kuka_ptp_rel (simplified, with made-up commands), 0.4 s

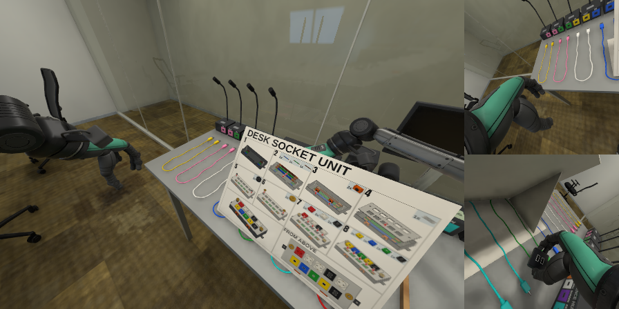R joints 83 52 -76 82 110 -67 -56, 559 -196 883, 0 -1 -100, 20 98 -1, 40, tips 15 20 124, 24 75 126, 6 75 125, -10 43 56, -22 42 51. L joints 76 97 -57 135 75 -69 43, 423 317 993, -2 0 -100, -100 0 2, 55, tips 15 -12 125, 24 -82 125, 6 -82 125, -10 -40 66, -21 -39 60. Torso joints 218. Base. Head 5 29. Camera 160 11 1281, 79 8 -61, 9 -100 -1

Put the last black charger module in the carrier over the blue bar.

R: PTP_REL {A1 0.03, A2 0.10, A3 -0.01, A4 0.24, A5 -0.06, A6 0.05, A7 0.15}
R: GRIP(25.0)
L: PTP_REL {A1 0.02, A2 0.24, A3 -0.03, A4 0.10, A5 0.10, A6 0.16, A7 -0.06}
L: GRIP(55.5)
SET_base({forward -28.5, left -36.6, turn_left -4.40})
